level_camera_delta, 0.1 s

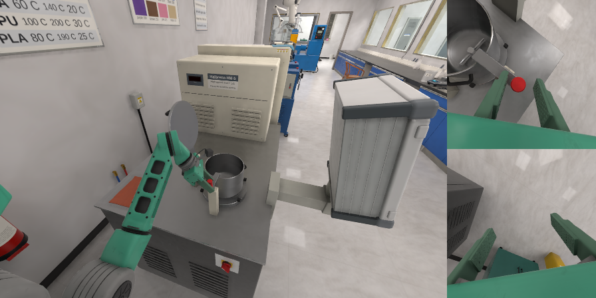R 222 572 -134, 0 100 0, 45 0 -89, 104. L -47 507 476, 53 85 6, 11 0 -99, 46. Base. Head 63 35. Camera 1545, 0 57 82, 100 0 0

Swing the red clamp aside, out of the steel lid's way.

R500500500 L500500500500500500460 B500500500
